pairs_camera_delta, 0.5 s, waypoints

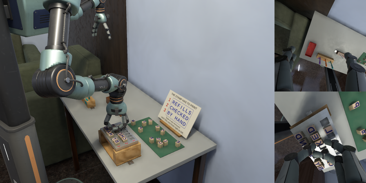R -93 174 1071, -2 90 44, 99 -3 10, 5, tips 0 -19 145, 12 18 145, -12 -12 128. L -240 -378 1577, 0 90 44, 78 27 -56, 126, tips 0 75 145, 12 -74 147, -12 -74 147. Base. Camera 733, -1 -90 -44

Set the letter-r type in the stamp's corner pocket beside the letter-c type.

R: position x=+15 y=-26 z=-9 rotation rx=-0.1 ry=-5.7 rz=-2.8 grip=-1 thumb thumb_x=+0 thumb_y=+0 thumb_z=+0 index index_x=+0 index_y=+0 index_z=+1 middle middle_x=+0 middle_y=+0 middle_z=+0 | L: position x=+0 y=+0 z=+0 rotation rx=+0.1 ry=+0.0 rz=+0.0 | base forward=+0 left=+0 turn_left=+0.0
